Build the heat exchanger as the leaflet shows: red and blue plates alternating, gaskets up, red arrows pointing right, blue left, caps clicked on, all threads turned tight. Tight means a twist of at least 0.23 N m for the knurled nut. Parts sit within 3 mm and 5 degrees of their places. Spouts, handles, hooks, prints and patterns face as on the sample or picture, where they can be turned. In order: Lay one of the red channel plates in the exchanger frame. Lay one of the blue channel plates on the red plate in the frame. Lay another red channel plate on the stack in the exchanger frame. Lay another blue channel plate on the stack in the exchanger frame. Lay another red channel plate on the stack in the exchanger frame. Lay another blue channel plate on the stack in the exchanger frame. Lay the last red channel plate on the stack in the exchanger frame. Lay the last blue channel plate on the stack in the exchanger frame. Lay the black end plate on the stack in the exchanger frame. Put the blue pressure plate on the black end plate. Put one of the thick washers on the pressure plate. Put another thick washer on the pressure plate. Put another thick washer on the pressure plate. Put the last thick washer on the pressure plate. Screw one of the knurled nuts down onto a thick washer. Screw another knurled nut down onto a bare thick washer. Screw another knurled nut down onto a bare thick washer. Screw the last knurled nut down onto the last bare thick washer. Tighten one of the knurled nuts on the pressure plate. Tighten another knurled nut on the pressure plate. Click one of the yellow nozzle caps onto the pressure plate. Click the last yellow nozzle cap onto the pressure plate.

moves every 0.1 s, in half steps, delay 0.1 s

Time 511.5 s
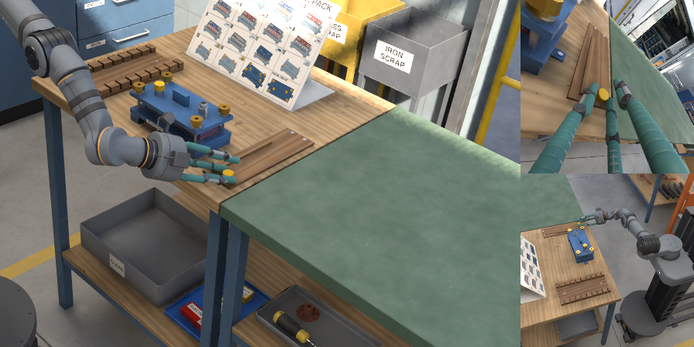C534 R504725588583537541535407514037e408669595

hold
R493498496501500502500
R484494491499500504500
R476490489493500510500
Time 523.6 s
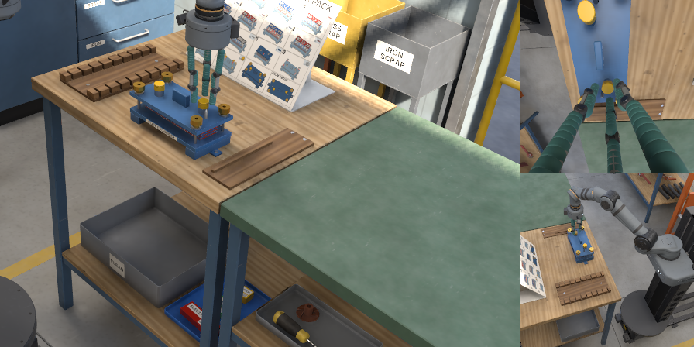C534 R486703629500600500505500600035e430614634

R500518500
R499518502
R499512502
hold
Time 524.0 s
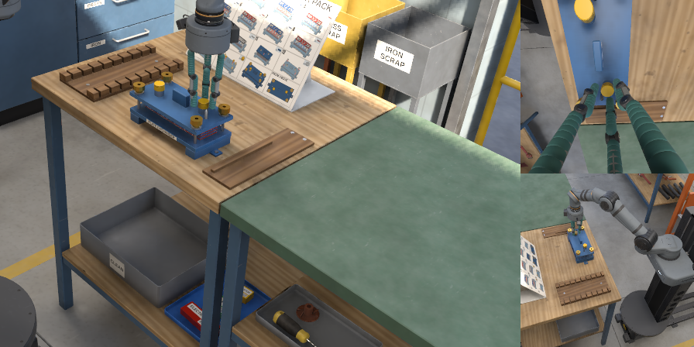C534 R486706630500600500505500600035e430615634

hold
R501500498500500500465
hold
hold
hold
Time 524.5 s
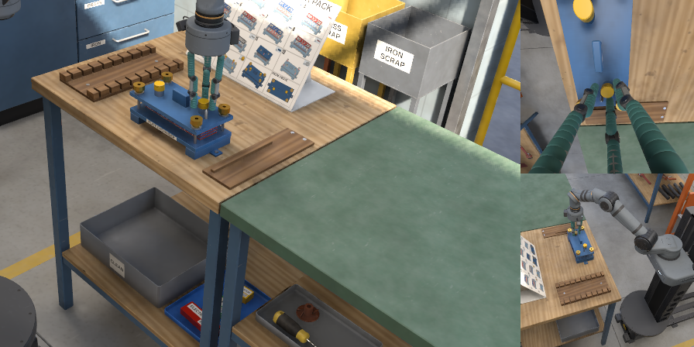C534 R486707630500600500505500600035e431616634

hold
hold
hold
hold
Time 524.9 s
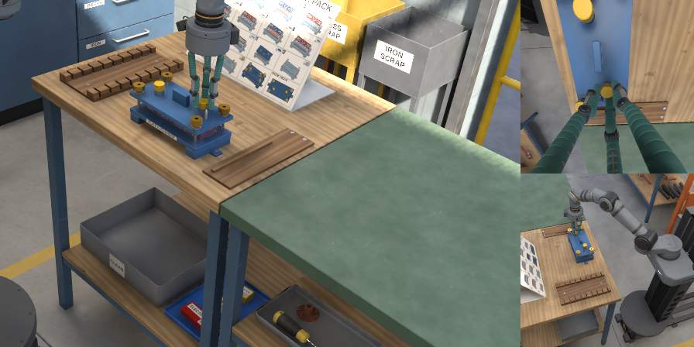C534 R486707630500600500505500600026e431616634

hold
hold
hold
hold
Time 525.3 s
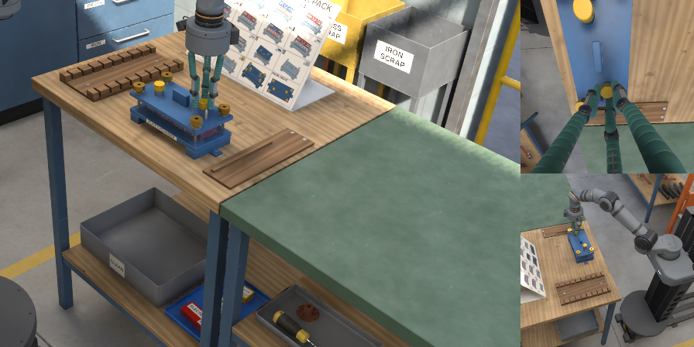C534 R486707630500600500505500600024e431616634

hold
R500498500
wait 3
R500498500500500500510
R500498500500500500509
hold
R500500500
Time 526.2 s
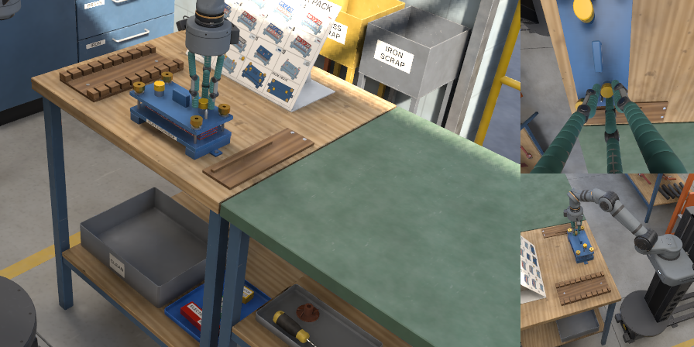C534 R486706630500600500505500600031e431615634

hold
hold
R500494500
R500484500500500500540
R500466500500500500540
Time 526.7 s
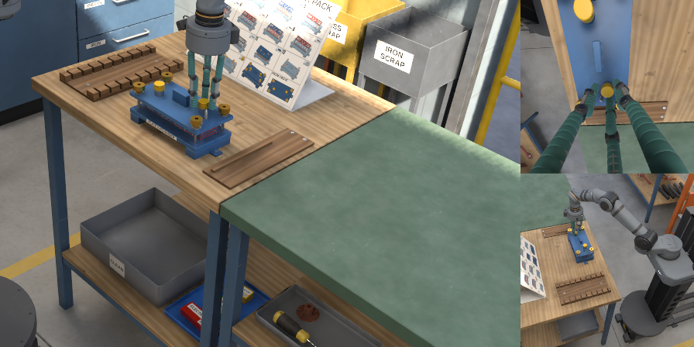C534 R486706630500600500505500600033e431615634

R499448502500500500540
R497430503500500500540
R492422506500500500540
R488420511500500500536
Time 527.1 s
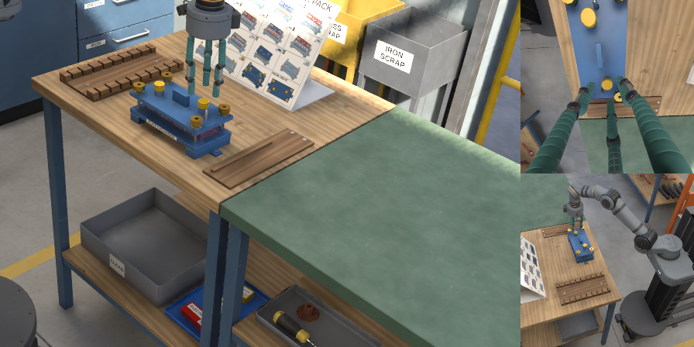C534 R486695630500600500505500600054e428610634

R485426514
R488446511
R491466508499500502500
R497484503
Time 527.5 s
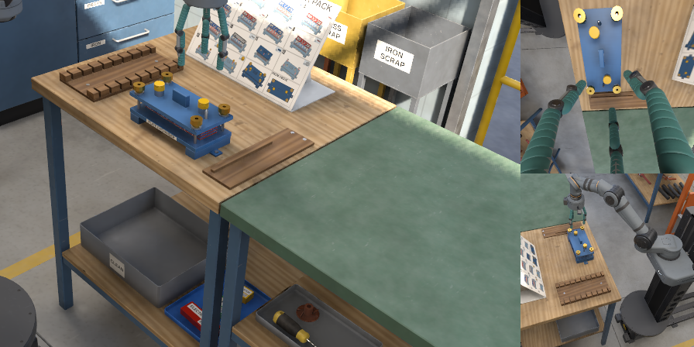C534 R483679633501600500505500600090e424603634

R499496502
hold
hold
hold
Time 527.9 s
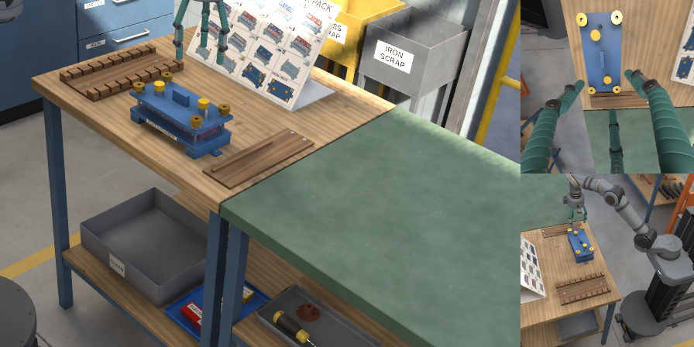C534 R482677633500600500505500600090e424603634

hold
hold
hold
hold
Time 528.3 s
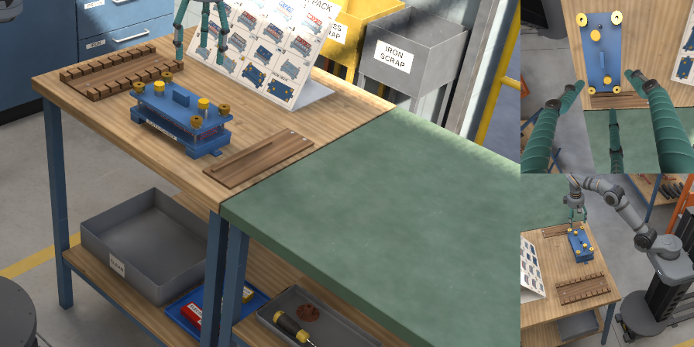C534 R482677633500600500505500600090e424603634

hold
hold
hold
hold
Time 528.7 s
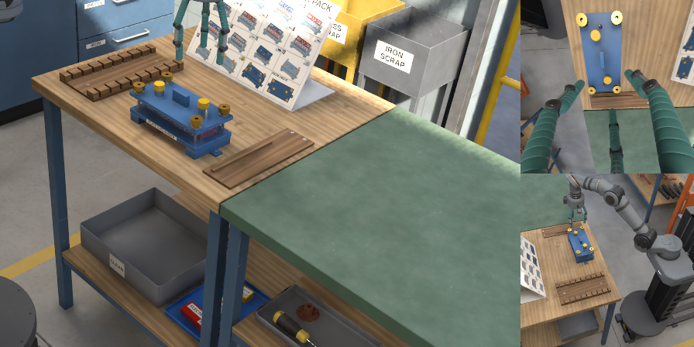C534 R482677633500600500505500600090e424603634

done
